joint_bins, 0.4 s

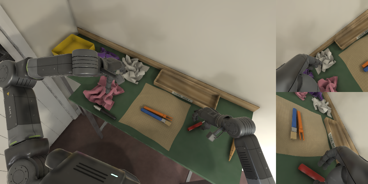R joints 88 53 -70 93 94 -65 -17, 565 -207 44, 0 0 -100, 58 82 0, 32, tips 15 23 124, 24 71 125, 6 70 125, -10 40 66, -22 39 60. L joints 120 51 -73 117 82 -98 64, 469 192 231, 0 0 -100, -100 0 0, 96, tips 15 12 123, 21 -106 124, 4 -106 125, -13 -107 122, -28 -104 102. Torso joints 174. Base. Camera 164 -59 775, 47 23 -85, 49 -87 4

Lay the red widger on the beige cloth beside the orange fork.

127 128 128 128 127 129 128 86 128 128 128 128 128 128 128 128 128 128 128 128 128 128 128 128 128 128 128 128 128 128 255 128 128 128 128 128 128 128 128 128 128 128 128 128 128 128 128 128 128 128
